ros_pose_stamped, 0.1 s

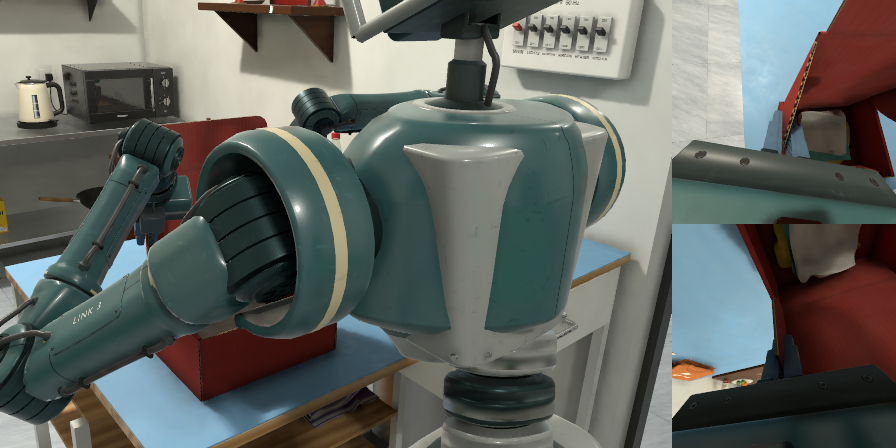R 497 -106 229, 50 -4 -87, 10 100 1, 3. L 495 147 227, 60 -16 -78, -29 -96 -3, 7. Base. Camera -368 501 570, 72 -61 -33, -64 -77 3
right_pose: {position: {x: 0.4968, y: -0.1058, z: 0.2286}, orientation: {x: 0.048, y: 0.964, z: -0.008, w: 0.260}}
right_gripper: {position: 0.0028}
left_pose: {position: {x: 0.4949, y: 0.1470, z: 0.2268}, orientation: {x: 0.933, y: -0.145, z: 0.326, w: 0.036}}
left_gripper: {position: 0.0068}
base: {forward: 0.0000, left: 0.0000, turn_left: 0.000}

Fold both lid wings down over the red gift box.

right_pose: {position: {x: 0.4967, y: -0.1056, z: 0.2287}, orientation: {x: 0.049, y: 0.964, z: -0.006, w: 0.260}}
right_gripper: {position: 0.0045}
left_pose: {position: {x: 0.4933, y: 0.1414, z: 0.2268}, orientation: {x: 0.939, y: -0.099, z: 0.327, w: 0.022}}
left_gripper: {position: 0.0078}
